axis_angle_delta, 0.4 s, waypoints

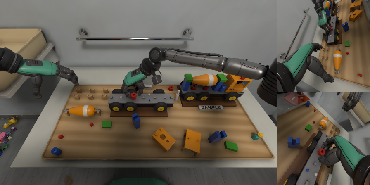R 503 22 840, -1 -4 -100, -1 100 -4, 32, tips 15 24 124, 23 70 125, 6 71 126, -10 40 66, -21 39 59. L 444 302 940, 0 1 -100, -53 85 1, 96, tips 15 19 120, 21 -112 120, 4 -113 121, -12 -113 118, -29 -110 98. Base. Head 0 43. Camera 136 0 1291, 64 0 -77, 0 -100 0

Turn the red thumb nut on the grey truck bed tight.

right position: -0.1 0.1 -0.2; rotation: 0.02 0.04 1.00 29.2; gripper: 2.2; thumb: 0.0 0.5 0.0; index: 0.1 -0.4 0.0; middle: 0.0 -0.6 -0.1; ring: 0.0 0.0 0.0; little: 0.0 0.0 0.0
left position: 0.0 0.0 0.0; thumb: 0.0 0.0 0.0; index: 0.0 0.0 0.0; middle: 0.0 0.1 0.0; ring: 0.0 0.0 0.1; little: 0.0 -0.1 0.0
base: 0.0 0.0 0.0
head: 0.1 0.0
